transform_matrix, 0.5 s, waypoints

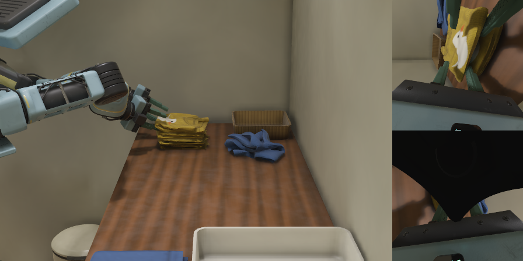R 688 82 96, 90 7 -43, 43 -25 86, 40. L 734 157 95, 75 -44 -49, -43 25 -87, 40. Base. Camera -116 -1616 649, 46 83 -30, 87 -49 -2
right matrix: 0.049 0.434 0.899 0.688 0.966 -0.251 0.068 0.082 0.256 0.865 -0.432 0.096; gripper: 0.040
left matrix: -0.500 -0.428 0.752 0.734 -0.866 0.246 -0.436 0.157 0.001 -0.869 -0.494 0.095; gripper: 0.040
base: 0.000 0.000 0.000

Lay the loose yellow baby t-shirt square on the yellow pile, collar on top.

right matrix: 0.049 0.434 0.900 0.665 0.966 -0.251 0.068 0.093 0.256 0.865 -0.431 0.097; gripper: 0.043
left matrix: -0.500 -0.429 0.752 0.712 -0.866 0.245 -0.436 0.169 0.003 -0.869 -0.494 0.096; gripper: 0.043
